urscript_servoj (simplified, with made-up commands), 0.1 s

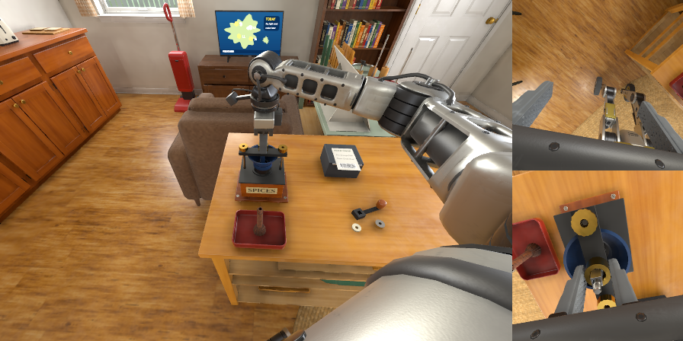R joints 76 45 -74 84 -101 95 -23, 508 -258 188, 0 0 -100, 87 -49 0, 29. L joints -25 136 38 94 131 -90 30, 417 288 426, 0 0 -100, 0 -100 0, 110. Torso joints 453. Base. Head -27 46. Camera 112 -36 547, 62 -31 -72, -45 -89 0
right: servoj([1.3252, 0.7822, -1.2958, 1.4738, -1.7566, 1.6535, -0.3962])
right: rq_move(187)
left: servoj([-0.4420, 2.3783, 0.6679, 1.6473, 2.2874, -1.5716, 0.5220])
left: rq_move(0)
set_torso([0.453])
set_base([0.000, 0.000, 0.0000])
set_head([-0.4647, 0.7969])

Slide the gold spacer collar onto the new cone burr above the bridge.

right: servoj([1.3164, 0.7814, -1.2987, 1.4714, -1.7615, 1.6437, -0.3979])
right: rq_move(201)
set_base([0.000, 0.000, 0.0001])
